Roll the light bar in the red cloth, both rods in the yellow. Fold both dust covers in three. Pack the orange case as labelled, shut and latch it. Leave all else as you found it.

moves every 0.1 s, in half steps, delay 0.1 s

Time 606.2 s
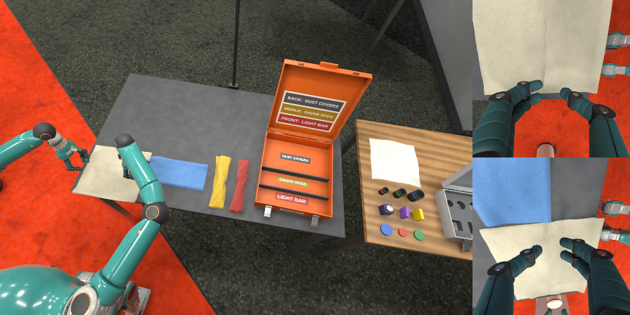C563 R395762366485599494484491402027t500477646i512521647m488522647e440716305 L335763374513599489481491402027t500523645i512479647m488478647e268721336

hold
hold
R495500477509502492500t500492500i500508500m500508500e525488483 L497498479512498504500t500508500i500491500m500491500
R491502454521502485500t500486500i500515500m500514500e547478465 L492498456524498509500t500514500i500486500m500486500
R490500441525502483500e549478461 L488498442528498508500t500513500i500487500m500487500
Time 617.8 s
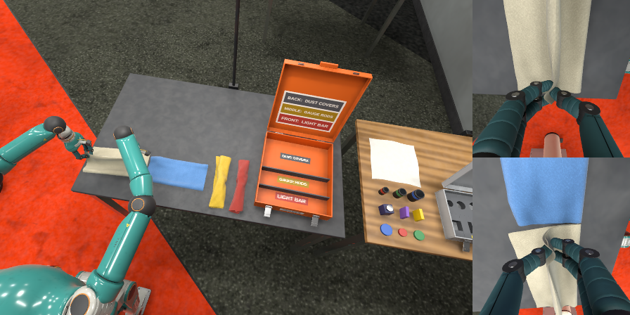C563 R397765381495600500482499402000t500494646i512507647m488507647e428714311 L336765389505600498483499402000t500506646i512496647m488497646e280718337

R505516532506502499500 L506516534506500499500
R504518530506502499500 L506516529506500499500
R505518527 L503518524504500500500
R506520525 L502520522504500500500
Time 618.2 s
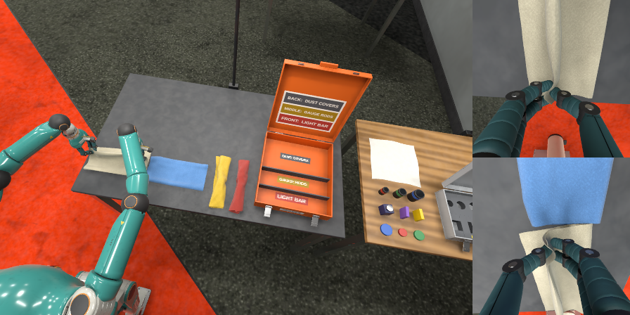C563 R398768388495600504482503402000t500494646i512507647m488507647e421716314 L338768395506600502483503402000t500506646i512496647m488497646e286719337

R503520521504500500500 L503520517
R501518518 L501518513503500501500
R502510511 L502512508
hold
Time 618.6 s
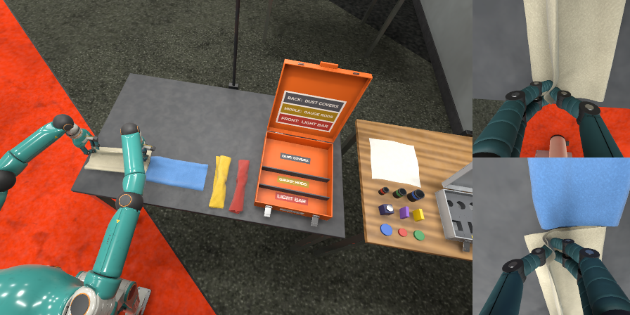C563 R399772392495600506482505402000t500494646i512507647m488507647e414719315 L338772399506600504482505402000t500506646i512496647m488497646e290721337

hold
hold
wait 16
R499502503502500499500 L501500502502500499500
R499504505503500498500 L501502502
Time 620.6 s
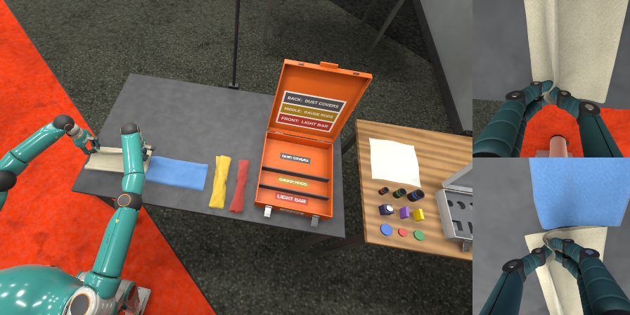C563 R399772393495600506482505402000t500494646i512507647m488507647e414719315 L338772399506600504483505402000t500506646i512496647m488497646e290721337

R500504507506500499500 L499504503503500498500
R501502506506500499500
R501502506504500500500 L501502502504500500500
R500504507504500500500 L502502503504500500500
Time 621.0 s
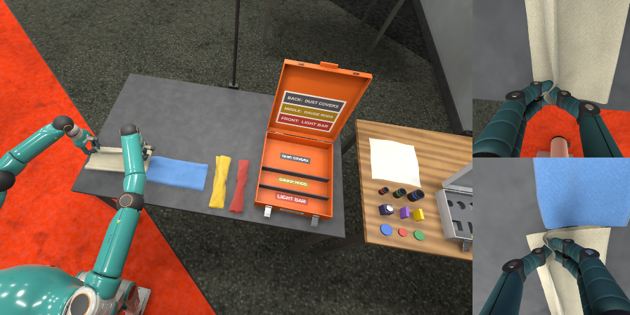C563 R399773394497599510482509402000t500494646i512507647m488507647e416720315 L338773400507600506483507402000t500506646i512496647m488497646e288722337

L499502503
hold
hold
hold
R500500504504502500500t500526484i500480489m500480489 L500500504503500501500t500476484i500520488m500516490
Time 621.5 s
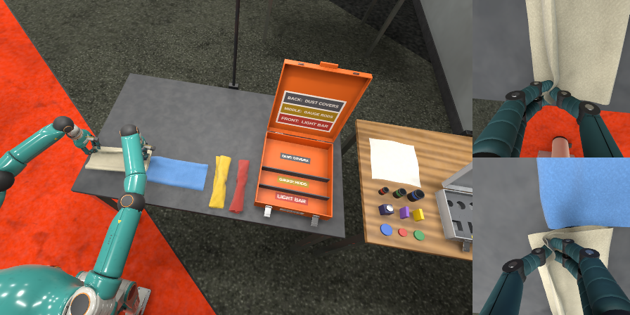C563 R399773395497599511482510402000t500494646i512507647m488507647e416720315 L338773400507599508483509402000t500506646i512496647m488497646e288722337

R502500511506502499500t500505494i500499496m500499496 L501500509506498499500t500497495i500500496m500497498
R503500512508500498500t500479499i500521499m500521499 L503500512508498498500t500522500i500480500m500478501
R502500511508500498500t500473500i500523500m500526500 L502500511506500499500t500529500i500473500m500471501
R502500511509500499500t500468501i500529501m500529501 L502500511507500500500t500531501i500472501m500471501
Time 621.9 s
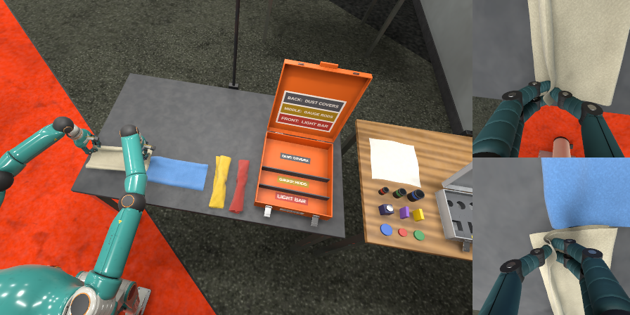C563 R399773397498599515482514403002t500491644i512510645m488510645e417720315 L339773402508599511484512402000t500509644i512492645m488492645e287722337

R502500511509500499500t500483500i500516500m500516500 L503500512507500500500t500517500i500481500m500482500
R502500511508500498500i500508500m500507500 L502500511506500499500t500506500i500491500m500492500
R503500512508502498500t500499500m500501500 L503500510508500498500
R503500512508502498500 L502500511508500498500
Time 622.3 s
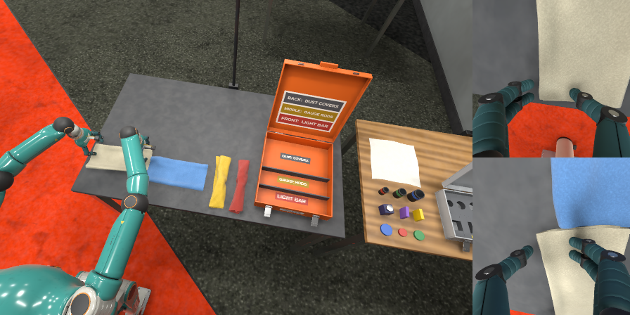C563 R400773399499598521482521404056t500463645i512536646m488536647e419720314 L339773404508598516484517403056t500537645i512465647m488465646e287722337

R500498512509500499500 L502498511506500499500
R502498511507500500500 L501498513506498499500
R503498512506500499500 L503498512506498499500
R501498513508500498500 L502498511506500499500
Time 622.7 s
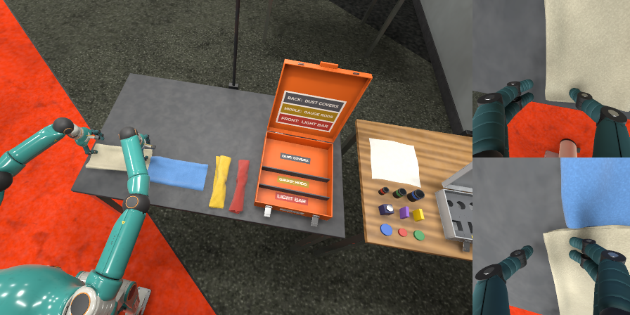C563 R400773402500596527481527405056t500463645i512536646m488536647e420720314 L340773407509597522485523404056t500537645i512464647m488464646e286722337

R501498513508500498500 L502498511507500500500
R503498512507502500500 L500498512507500500500
R502498511507500500500 L502498511506500499500
R502498511508500498500 L502500511506500499500
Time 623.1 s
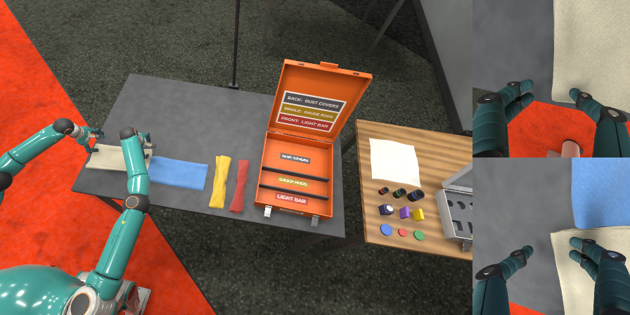C563 R400772405501595532481532407056t500463645i512536646m488536647e421720314 L340772410510596526485528405056t500537645i512464647m488464646e286722337

R500498512508500498500e503494498 L502500511506500499500
R501498509e499490498
Re499494498
R500500500
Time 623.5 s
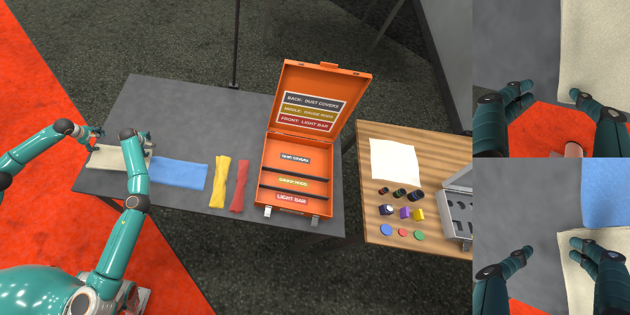C563 R401772407502593536482536409056t500463645i512536646m488536647e421719314 L340772411511595529485531406056t500537645i512464647m488464646e285722337

hold
hold
hold
R500488500 L501486502
R499474498498500501500 L503474501
